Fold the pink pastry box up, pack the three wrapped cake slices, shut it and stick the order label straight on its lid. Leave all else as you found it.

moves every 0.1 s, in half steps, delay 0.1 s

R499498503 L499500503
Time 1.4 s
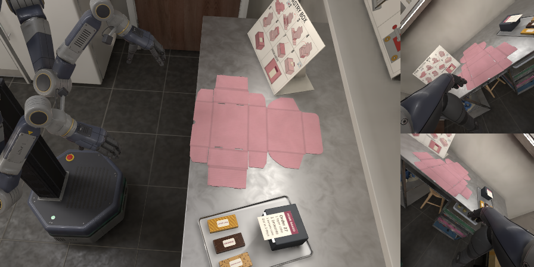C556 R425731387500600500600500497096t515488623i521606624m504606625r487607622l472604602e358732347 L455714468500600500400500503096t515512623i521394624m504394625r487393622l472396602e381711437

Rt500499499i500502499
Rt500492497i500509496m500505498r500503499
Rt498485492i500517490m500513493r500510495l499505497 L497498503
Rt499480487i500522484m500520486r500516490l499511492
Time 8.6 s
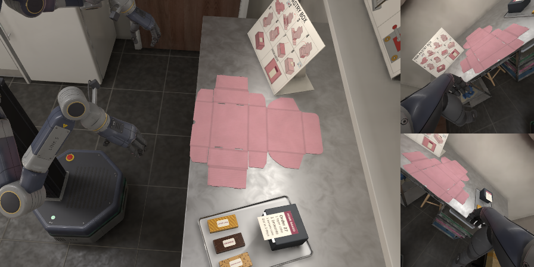C556 R447719383490599500599510497083t515491624i521589625m504591625r487589622l473589609e384712337 L451719500489599500401489502049t515484624i521421626m504420625r488420622l473416610e390709553

R496498499t500512500i500495500m500495500r500495500l500496500 Li500499500
Rt500511500i500496500m500495500r500497500l500497500
Rt500511500m500497500
Rt500503500i500499500m500499500
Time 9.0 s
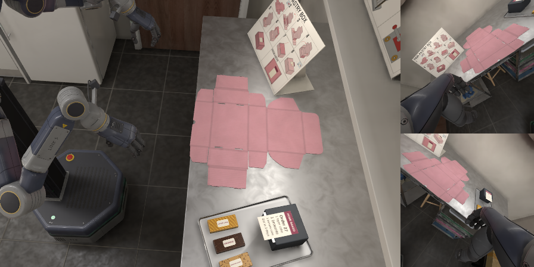C556 R447719383490599500599510497061t515505625i521581625m504582625r487581622l473583610e384712337 L451719500489599500401489502050t515485624i521421625m504421625r488420622l472418609e390709553

R498500501t500509500i500494500m500496500r500499500
Rt500503500i500499500m500499500 L498500501
R498508501t500504500e502506499 L498508501e500508500
R498522501t500502500e502522499 L498522501e502522499
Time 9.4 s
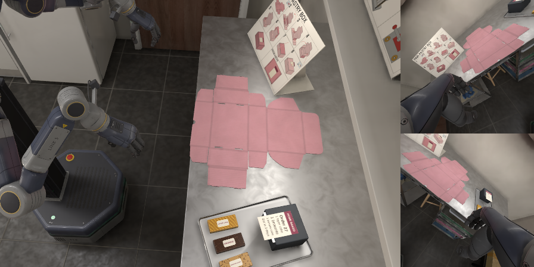C556 R447720383490599500599510497051t515512625i521578626m504579625r488580622l473582610e384713337 L451720500489599500401489503050t515486624i521421625m504421625r488420622l472418609e390709553

R498534501e503536501 L498534501e502534499
R498536501i500501500e503538501 L497536499e502538499
R497528499e502530499 L497528499e502530499
R497512499e502514499 L498512501
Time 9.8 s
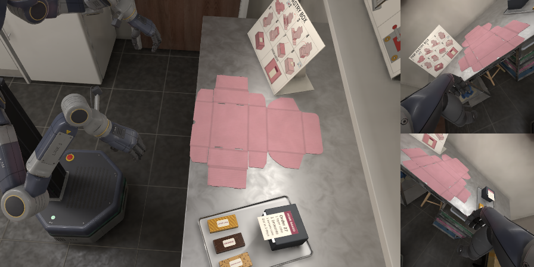C556 R447727383490599500599510497050t515514625i521579626m504579625r488580622l473582610e384719337 L451727500489599500401489502050t515486624i521421625m504421625r488420622l472418609e390715553

hold
hold
R496500501
hold
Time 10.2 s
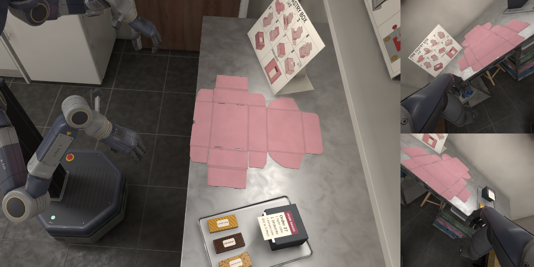C556 R447728383490599500599510497050t515514625i521579626m504579625r488580622l473582610e384721337 L451728500489599500401489503050t515486624i521421625m504421625r488420622l472418609e391717553

hold
L497500499 B505502499
B516505498
B527508497
B537511496
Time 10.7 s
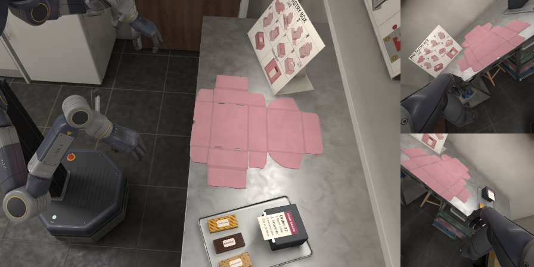C556 R449727383490600500599510497050t515514625i521579626m504579625r488580622l473582610e387721337 L453727500490599500401490503050t515486624i521421625m504421625r488420622l472418609e394717554

B545513495
B549515495
B550515494
B549515494
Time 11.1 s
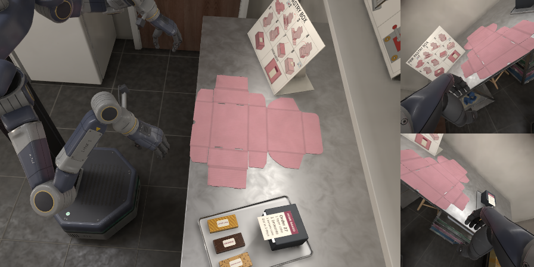C556 R468728387490599500599510496050t515514625i521579626m504579625r488580622l473582610e404721342 L474728504489599500401489504050t515486624i521421625m504421625r488420622l472418609e414717558

B545513495
B537511496
B527508497
B516505498
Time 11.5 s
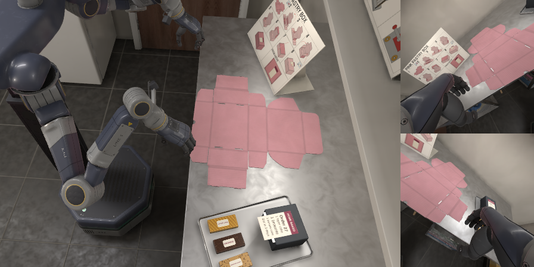C556 R488728390490599500599510494050t515514625i521579626m504579625r488580622l473582610e423721346 L495729507489599500401489506050t515486624i521421625m504421625r488420622l472418609e436717562

hold
hold
hold
hold
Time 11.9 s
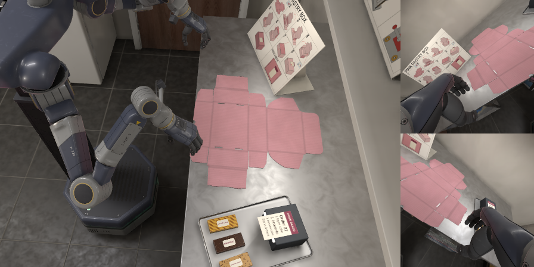C556 R490728391490600500599510494050t515514625i521579626m504579625r488580622l473582610e426721346 L498728507489599500401489506050t515486624i521421625m504421625r488420622l472418609e440717563

hold
hold
hold
hold
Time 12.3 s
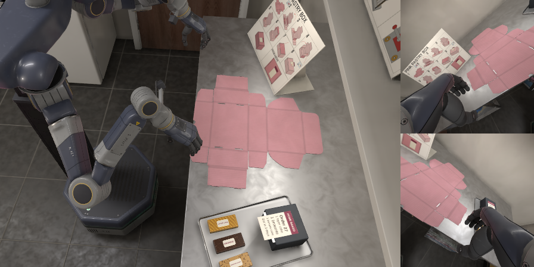C556 R491728391490599500599510494050t515514625i521579626m504579625r488580622l473582610e426721347 L499728507489599500401489506050t515486624i521421625m504421625r488420622l472418609e440717563

hold
hold
R540516500501500504500 L542516495501500502500
R582534499500502506500 L585534491500502506500
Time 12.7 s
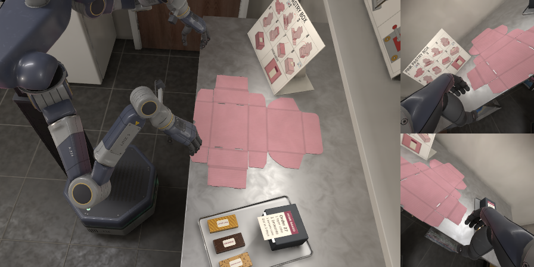C556 R491728391490599500599510494050t515514625i521579626m504579625r488580622l473582610e426721347 L499728507489599500401489506050t515486624i521421625m504421625r488420622l472418609e440717563

R598542498500502506500 L601542488501502508500
R598540498500502506500e548482520 L601540488502502506500e553480468
R594538499500502506500e554476523 L599538489502502506500e552476466
R592536500502500506500e555476528 L596536490501502504500e554478458
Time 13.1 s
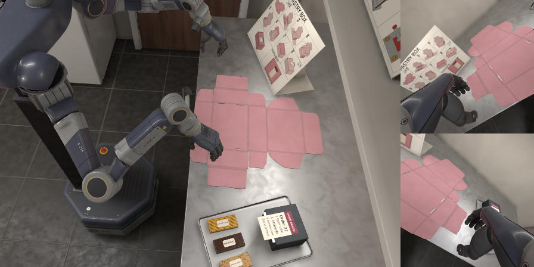C556 R510736390484599501598516492050t515514625i521579626m504579625r488580622l473582610e436718351 L519736505483599501402483507050t515486624i521421625m504421625r488420622l472418609e451715557

R592536498501502504500 L597536488501502504500e555478449
R594536497501502504500 L598536490499500504500e557474442
R592538498499502504500 L596536490501500504500e554470434
R586534500499502504500 L589534490501502504500e554466426
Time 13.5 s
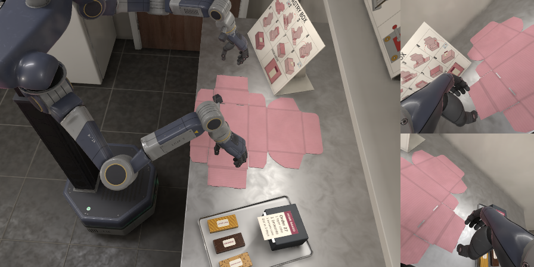C556 R531745390478598502597522492050t515514625i521579626m504579625r488580622l473582610e449713358 L541745502478598502403478509050t515486624i521421625m504421625r488420622l472418609e463709546

R555520501 L558522492
R519506500
L498496501
hold
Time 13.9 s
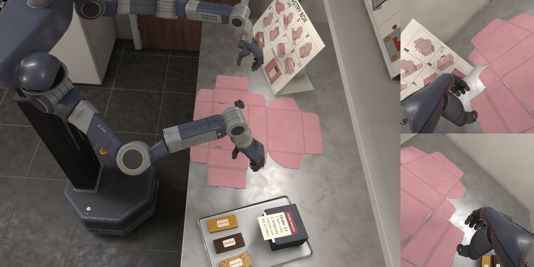C556 R544750389475597502596525491050t515514625i521579626m504579625r488580622l473582610e457708366 L554750501475597502404475509050t515486624i521421625m504421625r488420622l472418609e470704535

hold
hold
hold
R503500501 L500500500
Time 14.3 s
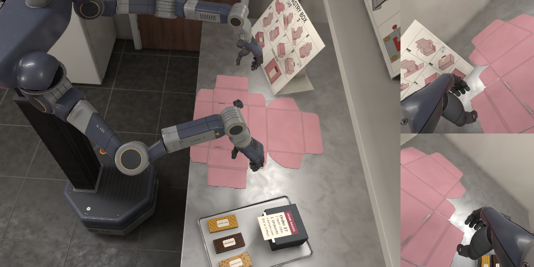C556 R543750389476597502597524491050t515514625i521579626m504579625r488580622l473582610e457708366 L554750501476597502403476509050t515486624i521421625m504421625r488420622l472418609e470704536

hold
hold
hold
hold
R504532499 L504534499
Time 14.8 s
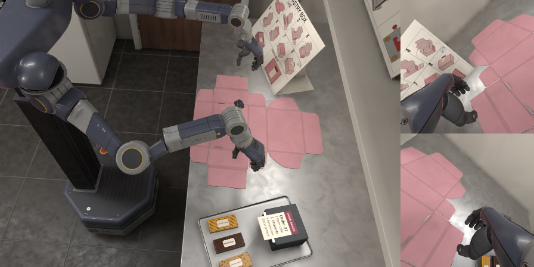C556 R544750390476597502597524491050t515514625i521579626m504579625r488580622l473582610e457708366 L554750501476597502403476509050t515486624i521421625m504421625r488420622l472418609e470704535

R510566499 L510568499
R515582500 L513580500
R515578501 L513576500
R509566501500500500500 L508566499
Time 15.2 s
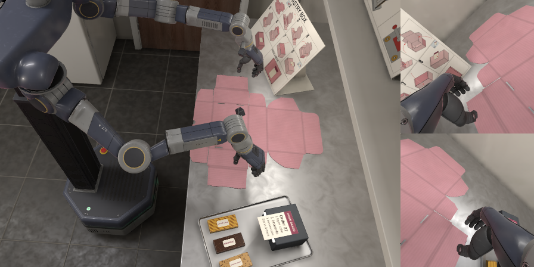C556 R546762389476597502597524491050t515514625i521579626m504579625r488580622l473582610e457711370 L557762501476597502403476509050t515486624i521421625m504421625r488420622l472418609e470708531

R504552499 L504554501
R500540500 L501538502
R498528501 L496528499
R496520501 L496520499
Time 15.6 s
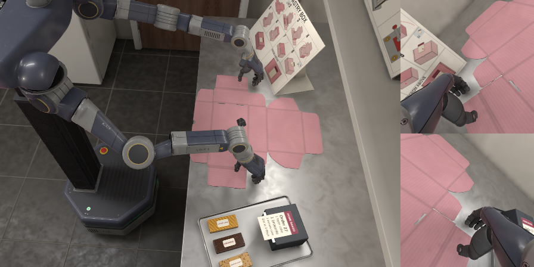C556 R548775389475597502596525491050t515514625i521579626m504579625r488580622l473582610e458714374 L559775501476597502403476509050t515486624i521421625m504421625r488420622l472418609e471711526

R496516499 L498514501
L497506499
hold
R496506501
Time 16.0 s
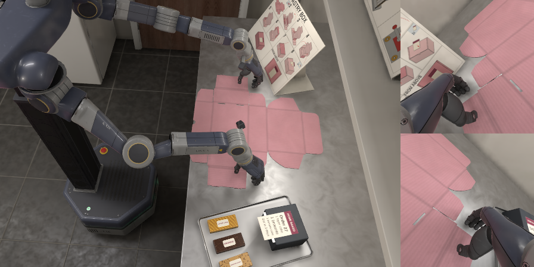C556 R549777389476597502597524491050t515514625i521578625m504579625r488580622l473582610e458715375 L559778501477597502403477509049t515486624i521422625m504421625r488420622l472418609e471712525

Li501498500
R494506500i501502500 L492504501
R484504501i501503500 L482502502
R471502501e484510478 L469502502501498502500i500498501e486512530
R458502501 L454502502i500499501
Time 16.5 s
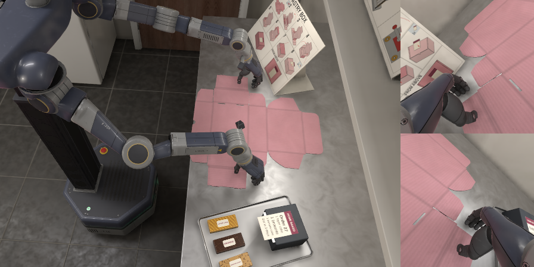C556 R548778389477597502597523491050t515514625i521580625m504579625r488580622l473582610e457716375 L558778501477597502403477509050t515486624i521420625m504421625r488420622l472418609e470713526

R448502502501498502500 L445502505
R442502504 L439504505i500501500
R442502504 L434504504501498504500
R442502504i500499501 L434504504i500502500
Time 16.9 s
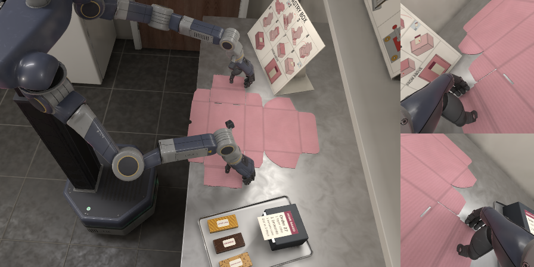C556 R539777390477597502597523492051t515514625i521581625m504580625r488580622l473582610e449722367 L548777501478597502403478508051t515486624i521419626m504420625r488420622l472418609e463719537

R440502504501498504500 L437504506
R444502503i500498501 L439504505499498503500i500502500e463520529
R449502504499498503500i500498500 L442504504
R457504503 L453504503
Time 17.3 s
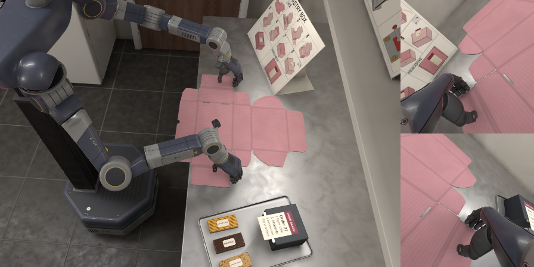C556 R527777391477597502597523493051t515514625i521581626m504580625r488580622l473582610e440728363 L535777502478597502403478507051t515486624i521420626m504421625r488420622l472418609e453725544

R465504503i499498499e482508489 L461502502
R479502500e491500492 L475502502501500504500i500502500
R489502499
hold
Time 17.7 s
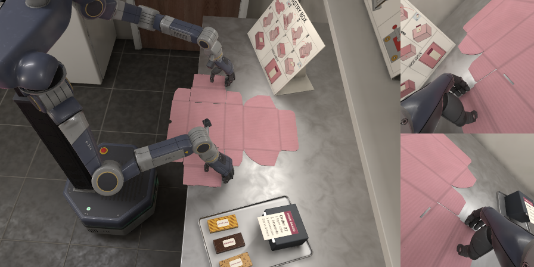C556 R521778391477597502597523493050t515514625i521579625m504579625r488580622l473582610e435730361 L528777503477597501403477507050t515486624i521421626m504421625r488420622l472418609e448728547

hold
R490458514500498500500t500496500i500504500m500504500r500504500l500504500 L498454501500502500500
R479422534501494496500t500488500i500515500m500513500r500512500l500512498 L500410500498506494500
R464436564501490489500t500484500i500518500m500516500r500516500l500514496 L509416495493518477500i500499500
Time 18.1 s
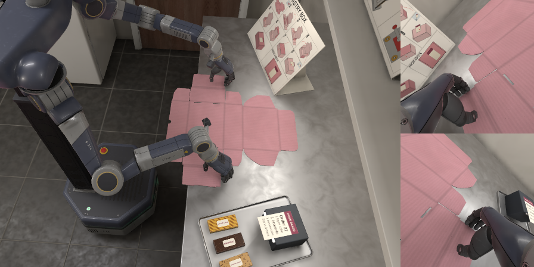C556 R519772393477597501597523495053t515513625i521580625m504581625r487582622l472584610e435729360 L528771503478597502403478508050t515486624i521422626m504421625r488420622l472418609e449725549

R448474592500488487500i500513500e485520511 L516454491490530463500e467510523
R442494607500486485500e483528518 L522478491488536456500e454524519
R443498609501486483500e485530524 L524490490487536454500e449532510
R443500609501486485500e488528529 L524496490487536454500
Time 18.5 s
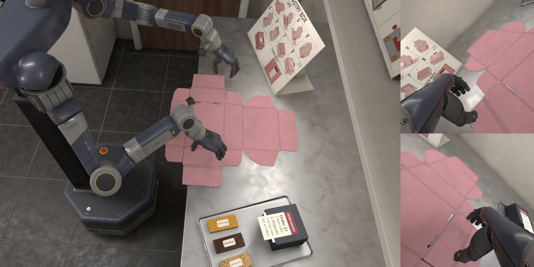C556 R509766413488599500599512504083t515498625i521596625m504596625r487596622l473594607e431735364 L533762500505600496405506531050t515486624i521421626m504421625r488420622l472418609e440730553

R446504601501486485500e491526532 L524496490485538454500
R456524579501490489500e484526528 L522496491486534456500
R469546554501492491500e476526524 L521496493489530459500
R479550534e476522516 L519498494490528463500
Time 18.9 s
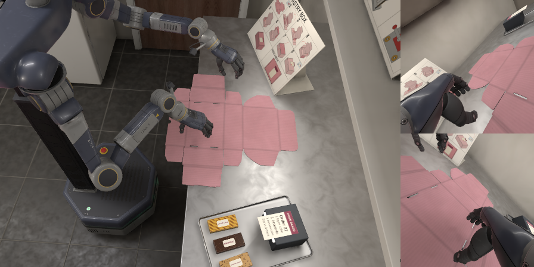C556 R500768432497600500599503512083t515498625i521596625m504596625r487596622l473593608e429740369 L539760498532593482421536550050t515486624i521421626m504421625r488420622l472418609e433733553

R490540514 L519498494491528465500
R496530501499500498500 L520500491491528465500e504536448
R497518497499500492500 L518526486491524467500e508546426
R493508498500500481500 L512560479493520473500
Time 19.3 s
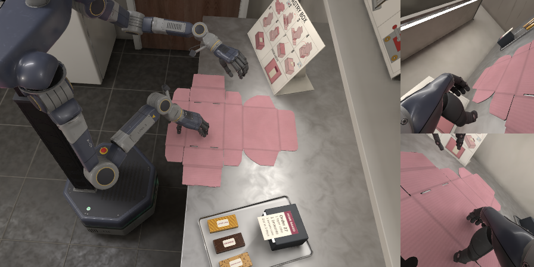C556 R498778437500600500599500514083t515498625i521596625m504596625r487596622l473593608e424743371 L545760496550580467446558561050t515486624i521421626m504421625r488420622l472418609e432738548

R491502499498500475500 L505566482496514482500
R491502499498500475500 L499552490
R491502499498500475500 L496530495
R492502501498500475500t499500500
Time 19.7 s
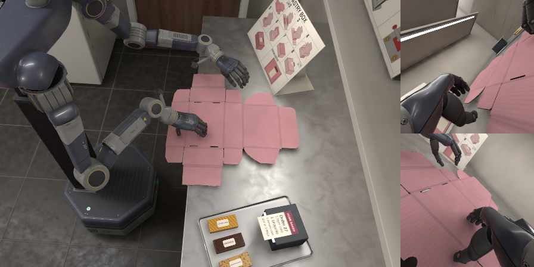C556 R497779436516599499598484514083t516498625i521596625m504596625r487596622l473593608e415747372 L547772493556572459461567563050t515486624i521421626m504421625r488420622l472418609e434743537

R494502500499500484500 L498498488
L498496473
L497498463
Rt500500499 L497498463
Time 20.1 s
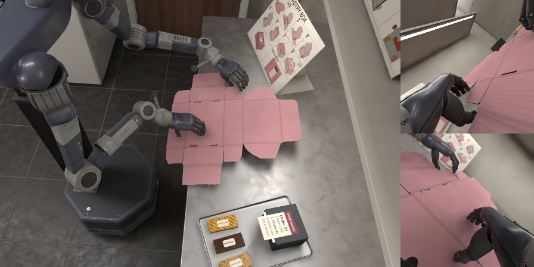C556 R496779437528596498595473514083t515498625i521596625m504596625r487596622l473593608e409748371 L547773490556572459461567563050t515486624i521421626m504421625r488420622l472418609e434744535

R503500497500500515500e522496503 L496496474
R508498498502500531500
R508498499502500539500
R509498501502500539500e575476499
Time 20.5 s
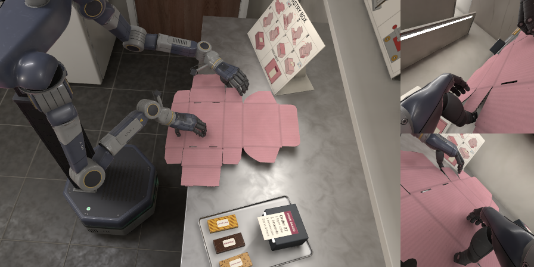C556 R497779436516599499598485514084t515497624i521596625m504596625r487596622l473593608e414747372 L547773485556572459461567563050t515486624i521421626m504421625r488420622l472418609e434745534

R508502499504500539500t500500501e577470496 Lt500499500
R506506500504500539500
R502512499503498528500
R496518499501498516500m501502502
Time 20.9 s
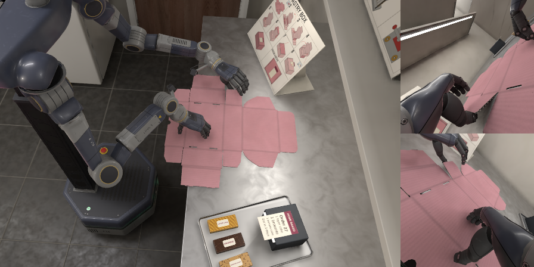C556 R499778436488599501598512514083t515497624i520596625m503594624r487596622l473593608e430741372 L546773485557572459461567563051t515486624i521421626m504421625r488420622l472418609e434745534

Ri501500500m501503502
R492520501m501504502
L499498498t501498500
Rm502505502 L500484485503500503500
L499466471508500506500e511484522
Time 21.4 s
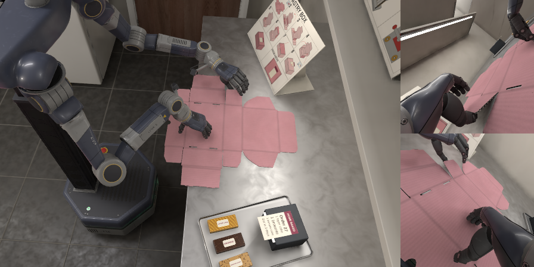C556 R499777436484599501598515515082t515497625i520596625m503594624r487596622l473594607e432740373 L546773485557572459461567563051t515486624i521421626m504421625r488420622l472418609e434745534

Ri502501500m502506503 L499460458513500508500e518476530
Rm502507503 L499462450513500508500e528472529
L499470446513500508500t502498500
R492522501501500508500i499500500 L499480444513500508500
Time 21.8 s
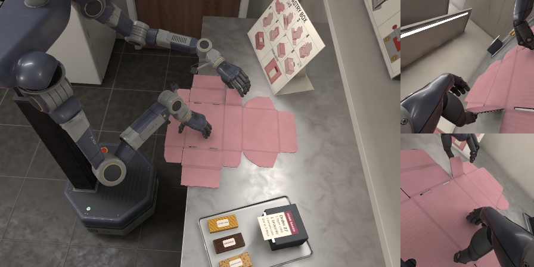C556 R499777436484599501598515514082t515497625i522596625m503594625r487596622l473594607e432740373 L546766477552578465457559568050t514486624i521421626m504421625r488420622l472418609e438740539

Rm502508502 L498490442
R492522501m502509502 L496502442503500501500
L496516447
Rm502510502 L497526451
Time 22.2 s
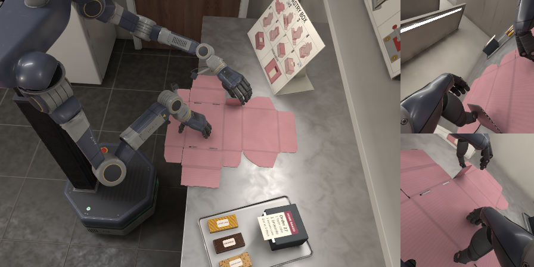C556 R499777436485599501598515514082t515497625i521596625m504594625r487596622l473594607e432740373 L545764464549582470455553572050t515486624i521421626m504421625r488420622l472418609e445736540

Rm503511502 L497536459
L498544467t501498500
Rm503511501 L498534482
Rm502512501 Le501500497
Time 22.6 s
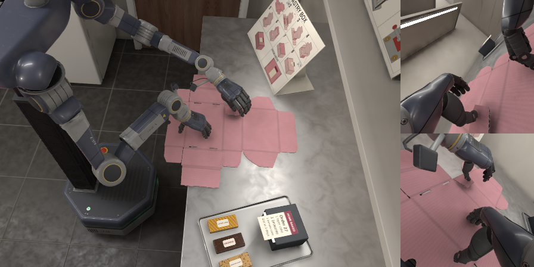C556 R499777436485599501598515514083t515497625i521596625m504594626r487596622l473594607e432740373 L545771455549582470455553572049t515485624i521421626m504421625r488420622l472418609e446738533

L500486513
Rm502512501 L503462528t502502500
L505452547
Rm502513501 L504462558t500502500
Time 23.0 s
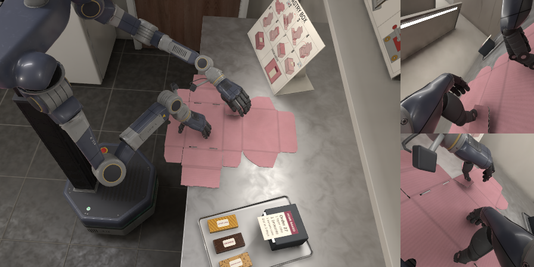C556 R499777436485599501598515514083t515497625i521596625m504594625r487596622l473594607e432740373 L545769457549582471455553572048t516483624i521421626m504421625r488420622l472418609e446736536

Rm502514500 L504478564497500499500
L504494566495500497500t499501500
Rm502514500 L504502545e483506507
Rm502514500 Le496500506
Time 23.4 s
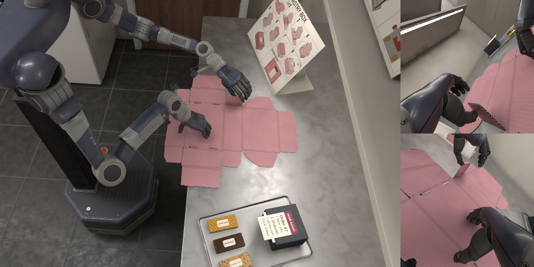C556 R499777436485599501598515514083t515497625i521596625m504595625r487596622l473594607e432740373 L546763471550581469456555571049t516485624i521421626m504421625r488420622l472418609e442737540

Rm502514500 L501500502500500500500
Rm502515500
hold
hold
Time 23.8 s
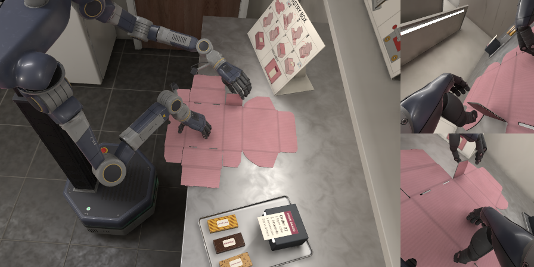C556 R499777436485599501598515514083t515497625i521596625m504595625r487596622l473594607e432740373 L546763473550581468456555571050t515486624i521421626m504421625r488420622l472418609e441737541

R496476499501498508500t500503500i500496500m501502502r500496500l499495502 L480464521503500501500t500504500i500496500m500496500r500497500l500496500
R501434496501496504500t500511500i500488500m500489501r500488500l499494502 L457434535504498507500t500513500i500487500m500488500r500488500l500488498
R517432480503490491500i500488500m499490500r500488500 L440450517505488515500t500516500i500484500m500484500r500484500l500486497e470490539
R524458465504486480500t500510500i500490500m499491499r500495500l500496500 L433482488507480521500t500513500e470512505
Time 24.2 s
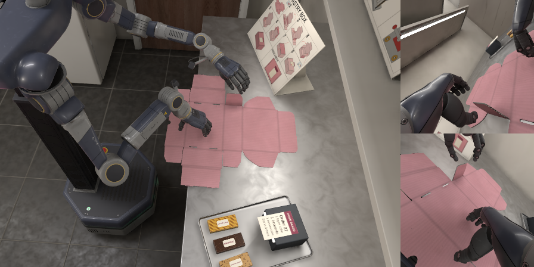C556 R499770436483599501598516515078t515501625i521592625m505597626r488592622l473589609e435739372 L542757477549582470454553571058t515490624i521416626m504416625r488416622l472413609e438736547

R533472454506484473500t500503500m500495499r500496500l500500499 L430496472506474525500
R546482441508478466500t500503500m500495499r500497500e450502462 L425506463508468531500i500498500l500498499
R556490434510474459500t500502500m500495500l499503498e437504459 L421514458510462537500
R563492429510472453500i500498500m500499500l499502498e436504464 L416516455508458539500
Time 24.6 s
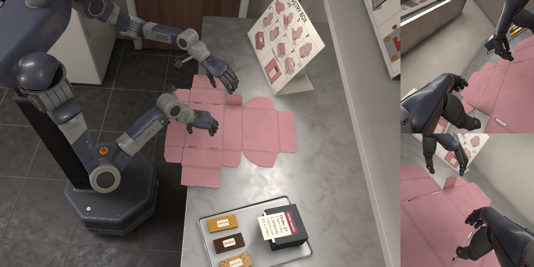C556 R510763425507600505595492531059t515510625i521582625m504585625r488583622l474583611e424738363 L524756472534593485429536561084t515503624i521404626m504404625r488403622l472403606e431743541

R563492429510472453500t501512499i500493500m500497500e449494464 L414516456508458539500l500501500
R553492437507476458500t500502500i500499500m500499500e469482462 L425518463509464533500
R544494448505482465500t500499500i500502500m500498500e483478468 L440522471508472525500l501501501
R540496454505484471500e493486483 L450524474507478523500l501501501
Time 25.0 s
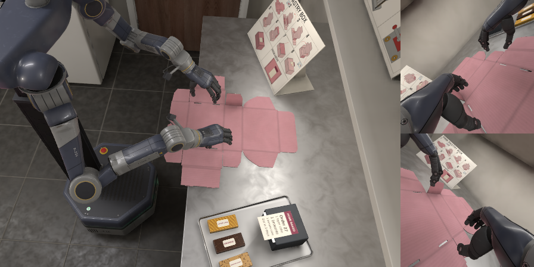C556 R524761411536592516579461547049t515516624i521578625m504583625r488582622l473584609e416735355 L506760463511599497408511538084t515503624i521404626m504404625r488403622l472404606e434746531

R538496456505484471500e499498498 L462534481504484518500
R538496456505484471500 L480548492501492510500l500499500
R537496459505484471500 L489558497501498504500
R535502466506484473500e521534552 L494558500
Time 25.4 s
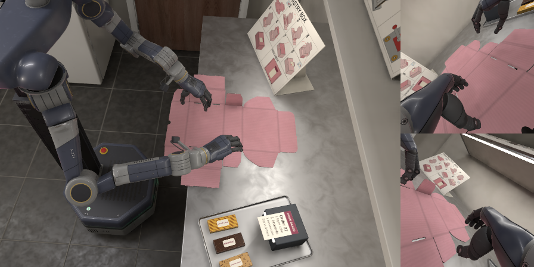C556 R532760402550583524565446553054t515512625i521581625m504582625r488582622l473585609e416736355 L500767460501600500404501529084t515503624i521404626m504404625r488403622l473404607e433747528

R529538480505486477500 L496548501500500500500
R521568493503490482500 L499534503499500498500
R509564501 L497520503498500488500
R501544504499500496500 L490508503498500480500
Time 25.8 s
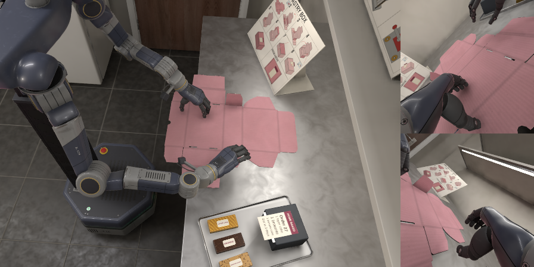C556 R540768397560573533550434556054t515512625i521582625m504582625r488582622l473585609e421742366 L499778460501600500404501528084t515503624i521404626m504404625r488403622l473404607e426750526

R497520503 L488502502499500477500e431518482
L488504502498500475500e434512485
L492502501498500475500e442508496
R499498504 L494502500499500477500
